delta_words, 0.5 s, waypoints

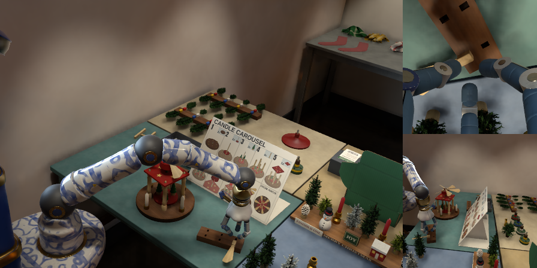R 220 1114 1205, 2 100 5, 98 -3 19, 22, tips 0 -19 147, 17 10 146, -16 9 146. Base. Camera 1937, 4 51 86, 100 -9 0

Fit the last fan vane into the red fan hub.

R left 1 down 43 tipaway 0 close 1t500501500i499500500m500500500 B500500500
